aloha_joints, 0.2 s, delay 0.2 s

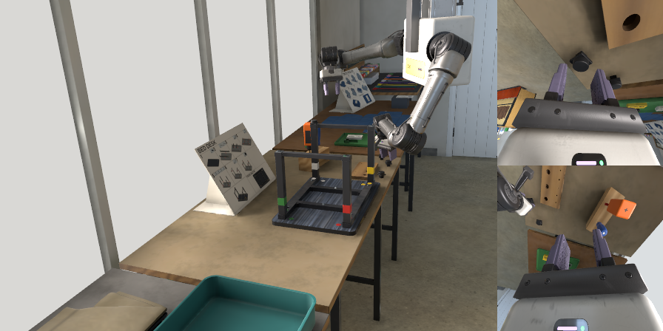R joints 71 42 -70 122 84 -89 -13, 430 -116 361, 0 24 -97, 100 0 0, 40. L joints 31 17 -92 111 42 -85 -58, 185 -35 53, -21 -12 -97, 47 -88 0, 42. Torso joints 469. Base. Camera 907 2006 754, -3 -95 -32, -100 6 -8
[0.542, 0.292, -1.607, 1.941, 0.741, -1.489, -1.019, 0.45, 1.241, 0.727, -1.228, 2.128, 1.474, -1.560, -0.220, 0.43, 0.469, 0.000, 0.000, 0.000]

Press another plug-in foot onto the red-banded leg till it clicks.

[0.525, 0.284, -1.623, 1.894, 0.722, -1.454, -1.038, 0.45, 1.241, 0.726, -1.228, 2.128, 1.474, -1.560, -0.219, 0.43, 0.469, 0.000, 0.000, 0.000]
